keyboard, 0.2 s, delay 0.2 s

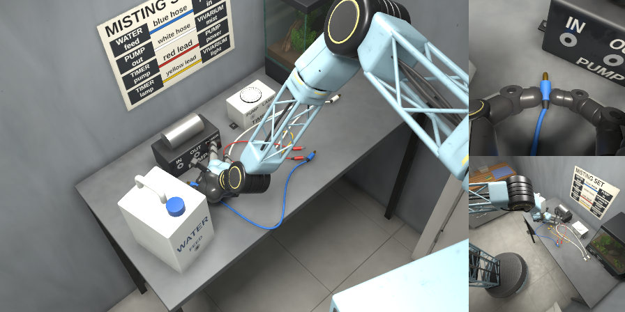R -203 1097 786, -59 68 43, 49 -13 86, 7, tips 0 -18 158, 30 130 152, 0 13 160, -30 128 154. Camera 1106, -6 78 63, 100 8 0

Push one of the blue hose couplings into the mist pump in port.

> r4 s1 x7
